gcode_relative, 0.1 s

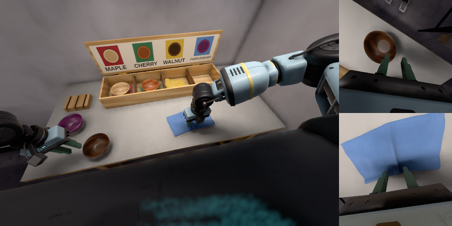R 405 -193 37, 0 0 -100, 9 -100 0, 42. L 361 337 98, 4 -16 -99, -29 94 -17, 32. Base. Head -12 55. Camera 146 -14 551, 56 -11 -82, -20 -98 0

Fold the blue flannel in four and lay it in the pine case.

T1 G91 G1 X11.8 Y0.8 Z2.7 A0.0 B0.0 C0.0 S43.7
